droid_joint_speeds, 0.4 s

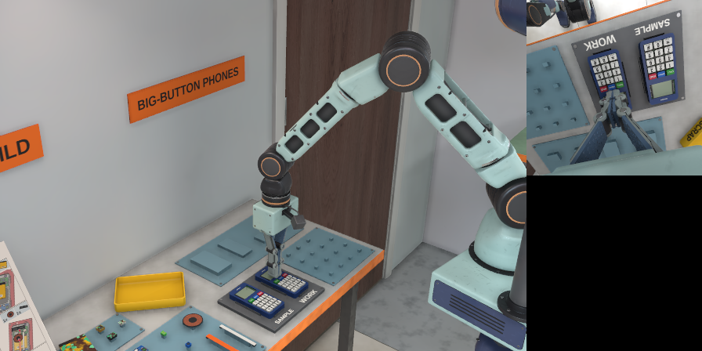R joints -43 38 -11 103 11 40 16, 440 279 39, 0 0 -100, -17 99 0, 0. Torso joints 352. Base. Camera -467 1121 898, 67 -59 -44, -66 -75 0

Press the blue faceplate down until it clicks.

[-0.01, -0.01, 0.00, -0.01, 0.00, 0.02, 0.01, 1.00, 0.002, 0.000, 0.000, 0.000]
